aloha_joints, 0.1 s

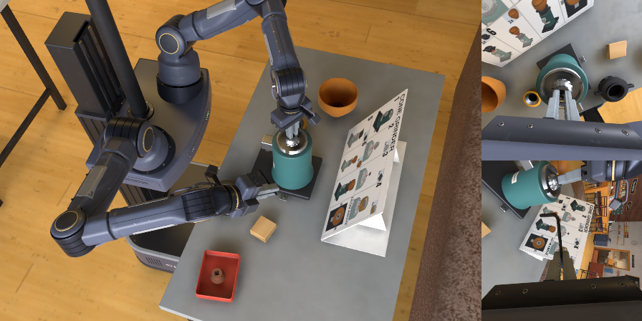R joints 87 59 102 107 133 -45 -123, 498 -277 311, 60 62 -50, 35 36 87, 4. L joints -4 60 56 75 120 -89 27, 493 -40 239, 0 1 -100, -60 -80 -1, 9. Torso joints 538. Base. Camera 714 -918 1503, -22 50 -84, 96 28 -9
[-0.070, 1.054, 0.978, 1.304, 2.097, -1.545, 0.470, 0.08, 1.512, 1.026, 1.783, 1.874, 2.327, -0.782, -2.149, 0.04, 0.538, 0.000, 0.000, 0.000]

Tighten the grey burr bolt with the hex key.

[-0.043, 1.087, 1.046, 1.309, 2.044, -1.585, -0.005, 0.00, 1.512, 1.025, 1.783, 1.875, 2.328, -0.781, -2.148, 0.00, 0.538, 0.000, 0.000, 0.000]
